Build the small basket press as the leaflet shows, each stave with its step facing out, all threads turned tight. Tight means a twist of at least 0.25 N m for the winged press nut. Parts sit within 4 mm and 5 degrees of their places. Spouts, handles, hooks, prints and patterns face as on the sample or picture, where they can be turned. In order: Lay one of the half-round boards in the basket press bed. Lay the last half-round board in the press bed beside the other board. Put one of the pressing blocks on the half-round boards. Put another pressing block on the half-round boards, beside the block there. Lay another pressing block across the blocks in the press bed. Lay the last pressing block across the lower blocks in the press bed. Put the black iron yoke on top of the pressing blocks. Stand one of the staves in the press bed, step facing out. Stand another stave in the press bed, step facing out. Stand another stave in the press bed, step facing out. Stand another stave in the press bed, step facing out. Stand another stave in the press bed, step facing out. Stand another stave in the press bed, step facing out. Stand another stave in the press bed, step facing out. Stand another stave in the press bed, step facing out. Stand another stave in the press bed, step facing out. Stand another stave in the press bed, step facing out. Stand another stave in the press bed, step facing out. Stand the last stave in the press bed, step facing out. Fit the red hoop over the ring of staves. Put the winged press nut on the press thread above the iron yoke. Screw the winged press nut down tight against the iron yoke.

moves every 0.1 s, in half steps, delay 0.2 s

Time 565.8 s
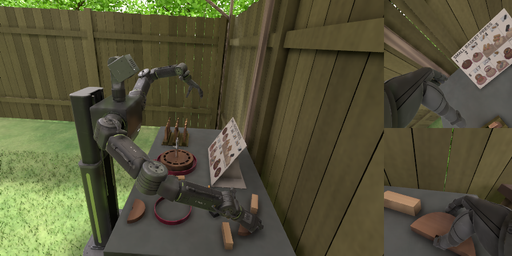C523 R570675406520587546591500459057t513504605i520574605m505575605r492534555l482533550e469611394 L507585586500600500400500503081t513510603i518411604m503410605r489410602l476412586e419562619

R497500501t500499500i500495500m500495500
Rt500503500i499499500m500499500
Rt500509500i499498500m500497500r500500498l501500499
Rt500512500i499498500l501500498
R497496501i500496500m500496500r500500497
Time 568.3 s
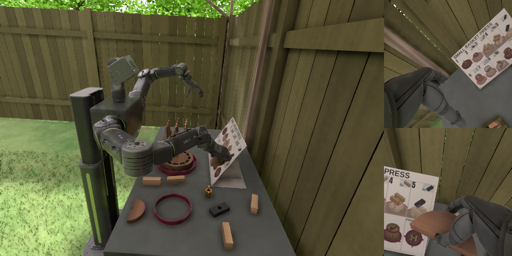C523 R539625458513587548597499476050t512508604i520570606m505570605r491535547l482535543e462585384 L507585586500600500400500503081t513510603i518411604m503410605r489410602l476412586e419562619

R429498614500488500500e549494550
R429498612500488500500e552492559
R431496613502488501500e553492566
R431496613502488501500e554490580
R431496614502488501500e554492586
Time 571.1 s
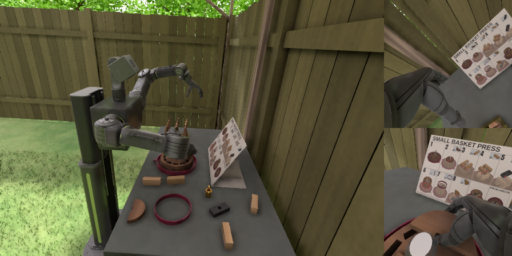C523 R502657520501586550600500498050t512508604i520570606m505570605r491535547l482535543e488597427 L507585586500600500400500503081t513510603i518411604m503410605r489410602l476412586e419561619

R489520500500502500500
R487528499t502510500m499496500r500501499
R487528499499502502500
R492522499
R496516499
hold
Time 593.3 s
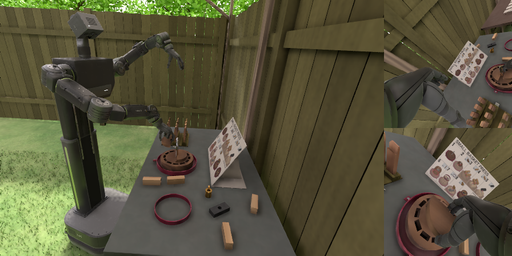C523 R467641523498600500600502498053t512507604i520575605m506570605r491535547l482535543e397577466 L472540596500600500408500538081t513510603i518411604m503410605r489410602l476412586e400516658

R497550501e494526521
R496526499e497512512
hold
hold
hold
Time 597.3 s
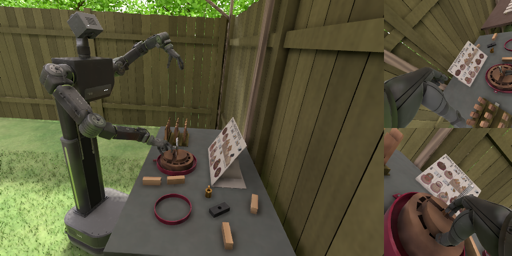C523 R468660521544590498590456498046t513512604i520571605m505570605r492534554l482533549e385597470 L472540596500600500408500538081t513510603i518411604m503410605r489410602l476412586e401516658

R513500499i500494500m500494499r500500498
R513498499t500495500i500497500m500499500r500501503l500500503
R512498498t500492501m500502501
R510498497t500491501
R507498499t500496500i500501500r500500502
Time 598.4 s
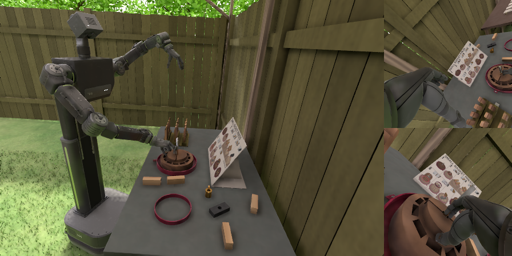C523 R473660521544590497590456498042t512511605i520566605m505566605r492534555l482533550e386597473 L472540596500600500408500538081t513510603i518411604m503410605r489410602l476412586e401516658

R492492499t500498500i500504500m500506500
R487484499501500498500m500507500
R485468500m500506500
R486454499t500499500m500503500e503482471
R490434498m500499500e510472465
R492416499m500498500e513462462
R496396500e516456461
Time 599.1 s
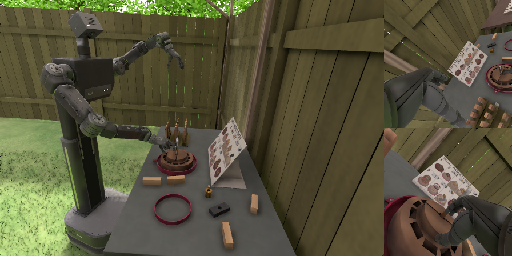C523 R471656521545589498589455498049t512509604i520570605m505573605r492534555l482533550e386596469 L472540596500600500408500538081t513510603i518411604m503410605r489410602l476412586e401516658

R496386499e517450462
R498390499m500499500e517450468
R498404499e514456475
R498430499e511468483
R499452497
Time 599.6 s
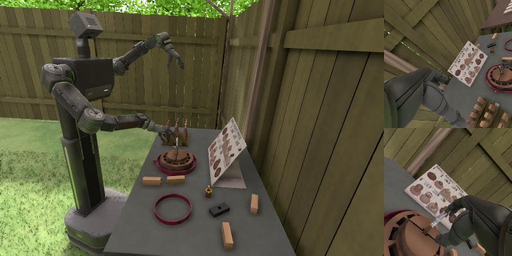C523 R470634521545589498589455498049t512509604i520570605m505571605r492534555l482533550e389586461 L472540596500600500408500538081t513510603i518411604m503410605r489410602l476412586e401516658

R496476499
R496488499
hold
R498498499
hold
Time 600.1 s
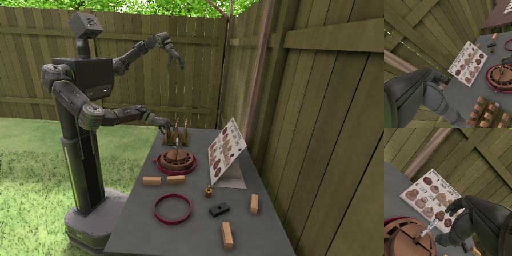C523 R470624521545589498589455498048t512509604i520570605m505570605r492534555l482533550e391582458 L472540596500600500408500538081t513510603i518411604m503410605r489410602l476412586e400516658

B501499501
B505494506
B512485517
B520475530
B528466541
B534459548
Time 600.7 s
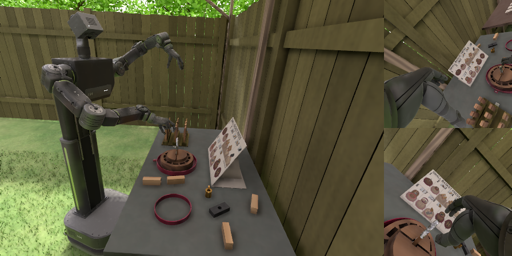C523 R472624522545589498589455500048t512509604i520570605m505570605r492534555l482533550e394582456 L472540597500600499407500536081t513510603i518411604m503410605r489410602l476412586e399516655

B538454553
B539452556
B539454556
B537457552
B532462545
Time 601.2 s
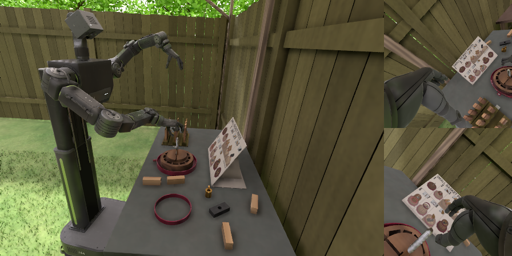C523 R485624518544589507588455516048t512509604i520570605m505570605r492534555l482533550e420582440 L471540591500600500402500519081t513510603i518411604m503410605r489410602l476412586e389516637

B525470537
B517479526
B508489513
hold
hold
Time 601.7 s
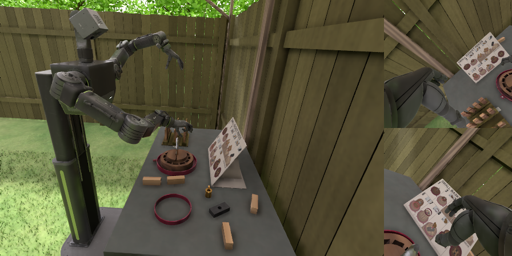C523 R497624518543589514584455530048t512509604i520570605m505570605r492534555l482533550e444582432 L472540588500600500400500503081t513510603i518411604m503410605r489410602l476412586e382517622

hold
hold
hold
hold
hold
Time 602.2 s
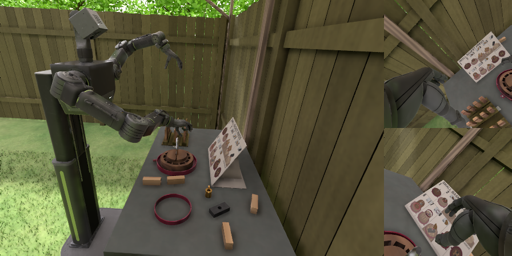C523 R496624520543589514584455530048t512509604i520570605m505570605r492534555l482533550e445582432 L470540590500600500400500502081t513510603i518411604m503410605r489410602l476412586e382516621

hold
hold
hold
hold
R498498495t500501500i500499500
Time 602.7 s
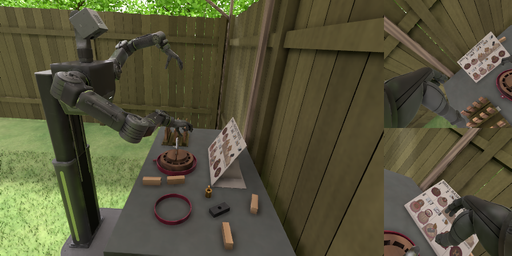C523 R497624519543589514584455530048t512509604i520570605m505570605r492534555l482533550e445582432 L471540589500600500400500502081t513510603i518411604m503410605r489410602l476412586e382516621

R488500487497494501500t500504500i500498500m500498500
R475502475492486503500t501508500i500496500m500496500r500500498l500500498
R458504455487472506500t500501500i500499500m500499500r499500500l500500501
R443508438480462507500t500498500i500501500r500500501l500500501
R430516422475452507500m500501500r500500501l500500501e488450407
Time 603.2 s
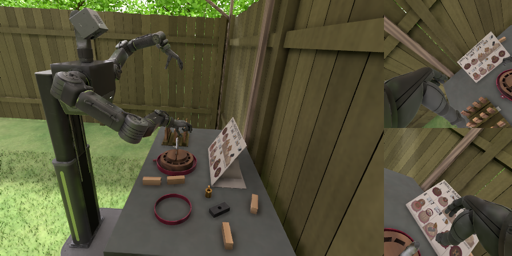C523 R495624517542590514583456534044t513512604i520568605m505569605r492534555l482533550e445581429 L471540589500600500400500502081t513510603i518411604m503410605r489410602l476412586e382516621

R422530415471448508500i500501500
R420546414470446505500
R421560417469446503500
R423570422470448499500
R425576423471448497500e471482449
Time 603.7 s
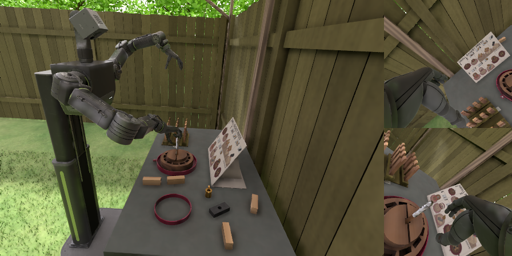C523 R480629502533594510567469567046t512510604i520569605m505569605r492534555l482533550e441573410 L471540589500600500400500502081t513510603i518411604m503410605r489410602l476412586e382516621

R427578423473448493500e472484457
R427578423473448491500
R425578423476448490500
R427576423477448488500
R435568431479452487500
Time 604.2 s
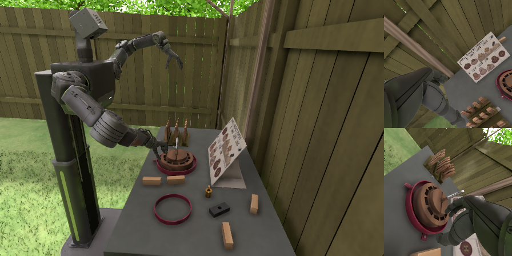C523 R465646485535594502534485593046t512510604i520569605m505569605r492534555l482533550e434569398 L471540589500600500400500502081t513510603i518411604m503410605r489410602l476412586e382516621

R443560443483460489500
R459544458488472493500
R473528472491482494500
R484514485495490496500
hold
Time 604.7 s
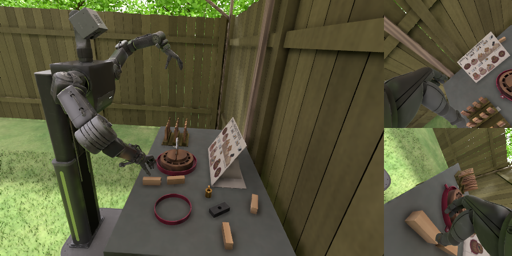C523 R451660471543590502500498600046t512510604i520569605m505569605r492534555l482533550e427571391 L471540589500600500400500502081t513510603i518411604m503410605r489410602l476412586e382516621

hold
hold
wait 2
R498514499t500505500i500495500m500495500
R498528499501500503500i500498500m500498500
R498540499t500502500m500498500
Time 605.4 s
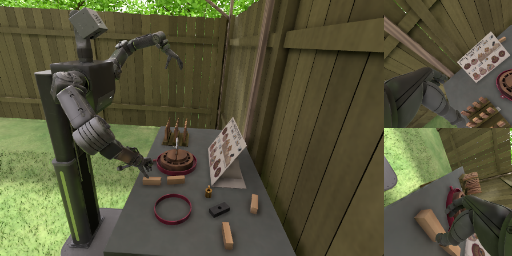C523 R450662469544590502496500600046t512510604i520569605m505569605r492534555l482533550e426572391 L471540589500600500400500502081t513510603i518411604m503410605r489410602l476412586e382516621

R496544499t500504500i500495500m500495500
R496540499t500504500
R496532499i500495500m500495500
R496518499t500504500i500495500m500495500
R498508499t500504500i500495500m500495500
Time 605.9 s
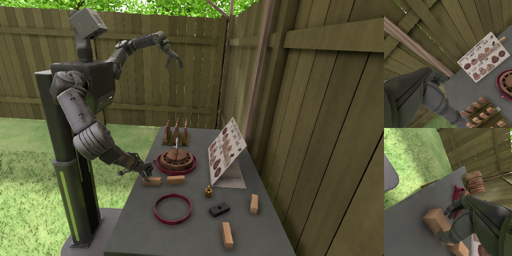C523 R450670469543590502496500600034t513516604i520563605m505563605r492534555l482533550e424578392 L471540589500600500400500502081t513510603i518411604m503410605r489410602l476412586e382516621

Rt500504500i500495500m500495500
Rt500504500i500495500m500495500
Rt500502499i500499499m500499499
Rt501507498i500497499m500497498r500500499l500500499
Rt501512497i499496499m500496498r500500497l501500498
R498496499t501513497i499495499m500495498
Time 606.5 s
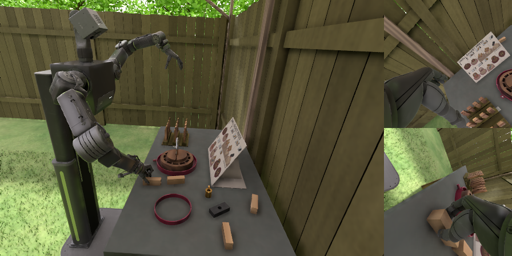C523 R449673469543590502495499600025t513519605i520557606m505557606r492534555l482533550e423580393 L471540589500600500400500502081t513510603i518411604m503410605r489410602l476412586e382516621

R500480504i499494499l501500498
R504460510m500494498r500500498l501500498e528466505
R512434529500502500500r500500498e545448512
R521418545r500500498l500500498e559438526
R529406563500502500500
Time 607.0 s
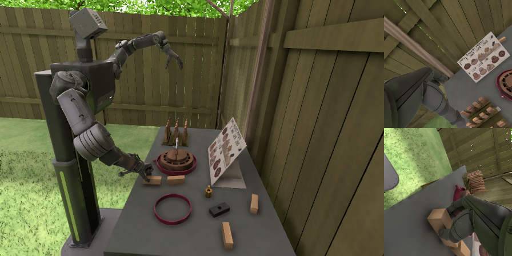C523 R450670470543590502496499600023t513521604i520557605m505557605r492534552l483533547e425578393 L471540589500600500400500502081t513510603i518411604m503410605r489410602l476412586e382516621

R534402572498502499500r500500498l500500498
R536402577
R538402578500504500500
R538402578i499494498r500501498l500501499
R535402579e548418573
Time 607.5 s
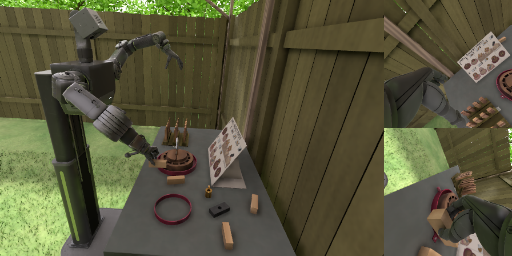C523 R457650483543590501497500600023t513520604i520557606m506557605r492533550l482533545e439563401 L471540589500600500400500502081t513510603i518411604m503410605r489410602l476412586e382516621

R537404579501502498500e543410582
R538410582e536410588
R545424591501504498500e529428594
R548444601r499501499l500501499e525450605
R551468609501504498500e522488601
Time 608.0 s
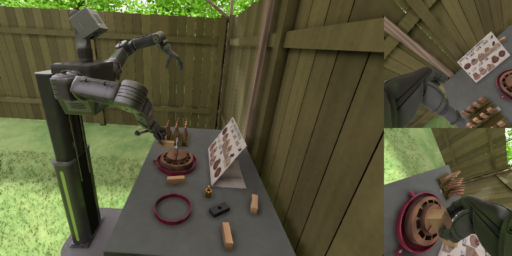C523 R466629501543590500499500600023t513520604i520557605m506557605r492534548l482534544e450544418 L471540589500600500400500502081t513510603i518411604m503410605r489410602l476412586e382516621

R551492609501504498500e518524595
R546528594e514572572
R536560572501502498500e506608554
R520586540e498618532
R509600516
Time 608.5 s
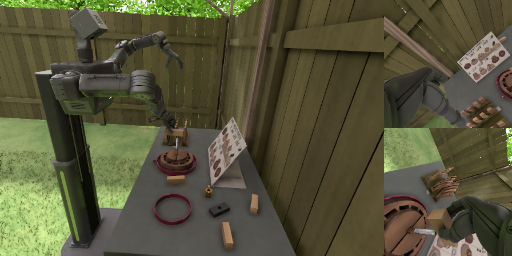C523 R477623525544590499502500600023t513520604i520557605m506557605r491535547l482535543e454542440 L471540589500600500400500502081t513510603i518411604m503410605r489410602l476412586e382516621

R500600500
R497594497
R496572494
R495550496
R497524497
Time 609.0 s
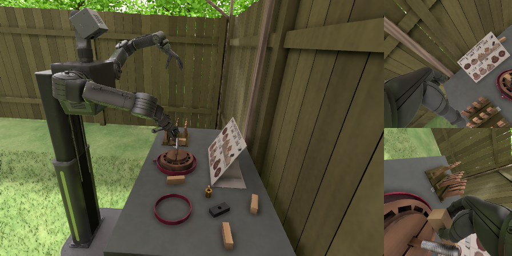C523 R480643530544590498503500600023t513520604i520557605m506557605r491535547l482535543e453564445 L471540589500600500400500502081t513510603i518411604m503410605r489410602l476412586e382516621

hold
hold
hold
R497508492
R497516490499500497500
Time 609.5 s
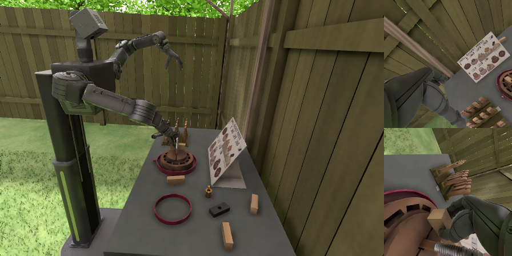C523 R480650530544590499503500600023t513520604i520557605m506557605r491535547l482535543e451570445 L471540589500600500400500502081t513510603i518411604m503410605r489410602l476412586e382516621

R496522488497500497500
R496522488498500495500
R496520490
R498514495
hold
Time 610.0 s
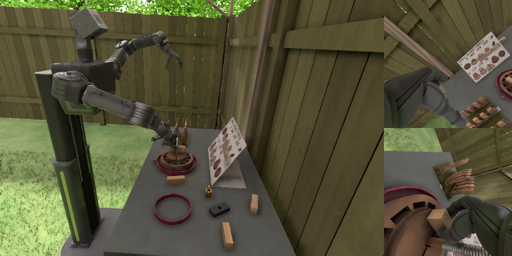C523 R480654528546589498503501600023t513520604i520557605m506557605r491535547l482535543e450573445 L471540589500600500400500502081t513510603i518411604m503410605r489410602l476412586e382516621

R498502499
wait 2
Rt500506499i500497499m500497499
Rt500501500i500501500m500500501
R499498497t500499500m500501500
R499496497t500499500i500502500m500502500
Rt500498500i500502500m500503499
R499494497t500498500i500503500m500503500
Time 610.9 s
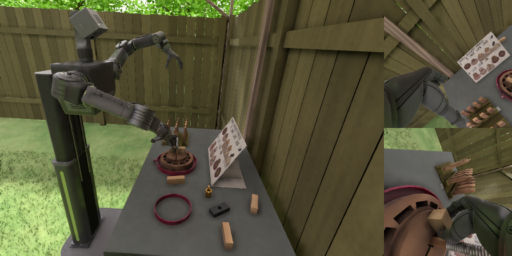C523 R480655528547588498503501600026t512519604i520557605m506557605r491535547l482535543e450575444 L471540589500600500400500502081t513510603i518411604m503410605r489410602l476412586e382516621

R496486499t500497500i500503500m500503500
R496476499t500498500i500503500m500503500r500500501l500499502
R496464499t500493500i500508500m500508500r500499505l500499503
R499452497t500494500l501498504
R499430497l501499504e519438497
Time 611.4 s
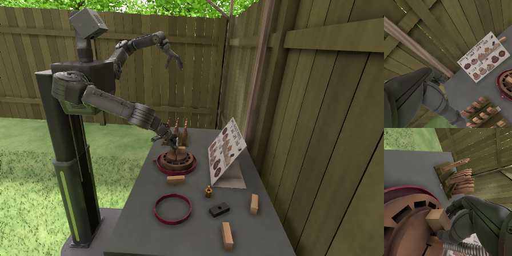C523 R480653528547588498503501600032t512516604i520561605m506561605r491535547l482535543e450573444 L471540589500600500400500502081t513510603i518411604m503410605r489410602l476412586e382516621

R499412497l501499503e519424495
R498396484r500500502l500500503
R497394464499496497500
R496418429500492496500r500500502
R498450398500490494500r500500502
